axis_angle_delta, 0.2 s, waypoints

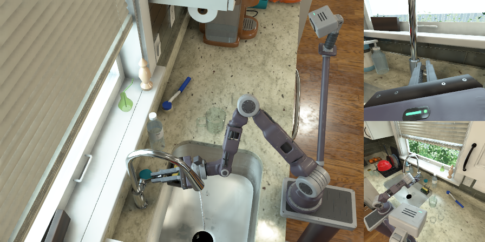R 653 69 137, 94 31 -13, 34 -90 26, 12. Camera 372 629 1288, 17 -58 -80, -97 -23 -4

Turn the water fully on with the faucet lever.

rotation: -0.96 0.07 -0.27 0.1; gripper: 3.2
